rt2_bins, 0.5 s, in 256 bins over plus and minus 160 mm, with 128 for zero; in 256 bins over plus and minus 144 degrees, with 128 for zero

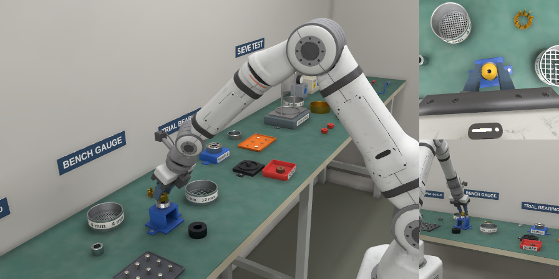R 700 0 102, 53 -8 -84, -16 -99 0, 29. Camera 70 818 675, 46 -80 -38, -87 -49 -3

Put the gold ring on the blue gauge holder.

0 128 128 120 128 128 128 209
